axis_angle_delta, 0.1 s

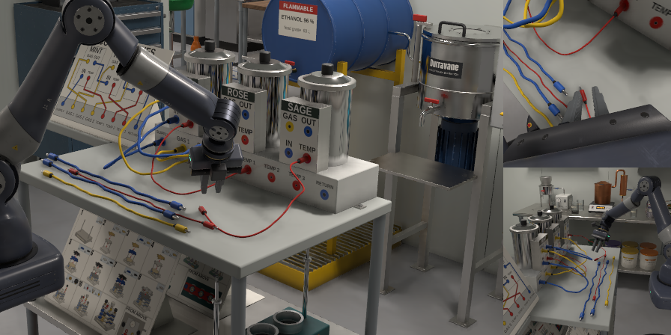R 508 -166 66, 30 44 -85, 84 -55 1, 21. Base. Camera -716 -1407 703, 70 64 -32, 68 -73 2

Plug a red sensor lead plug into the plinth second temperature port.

position: -1.0 0.7 -1.5; rotation: 0.10 0.09 0.99 4.0
base: 0.0 0.0 0.0
